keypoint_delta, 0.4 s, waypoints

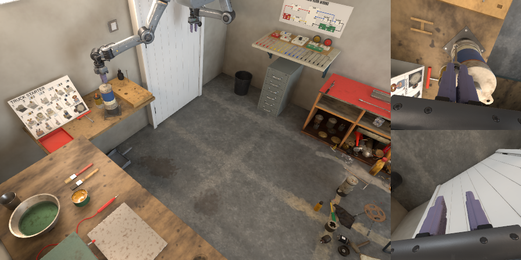R -5 948 2234, 0 100 0, -87 0 -49, 35. L -656 1008 1483, 0 100 0, 80 0 -61, 9. Base. Camera 1266, 1 72 70, 100 -1 0

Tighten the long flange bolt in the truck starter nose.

R500500500 L502500500476500498520500503 B500500500
